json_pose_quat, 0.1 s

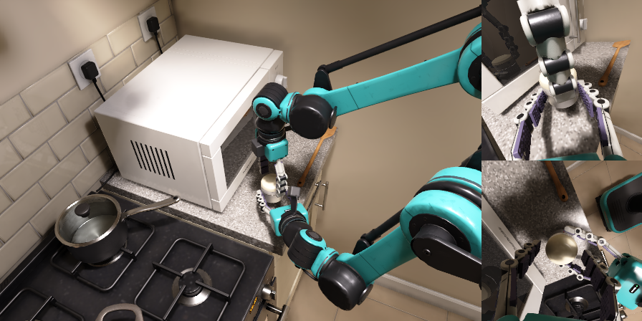R 710 -211 92, 0 0 -100, -77 64 0, 82. L 703 -203 49, 60 -72 -34, -77 -64 0, 61. Camera 442 403 827, 36 -62 -70, -90 -44 -7
{"right": {"position": [0.710, -0.211, 0.092], "rotation": [0.002, -0.423, 0.906, -0.001], "gripper": 0.082}, "left": {"position": [0.703, -0.203, 0.049], "rotation": [0.242, 0.742, -0.349, 0.519], "gripper": 0.061}}

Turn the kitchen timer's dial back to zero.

{"right": {"position": [0.710, -0.211, 0.091]}, "left": {"position": [0.703, -0.203, 0.050], "rotation": [0.242, 0.741, -0.348, 0.520], "gripper": 0.051}}
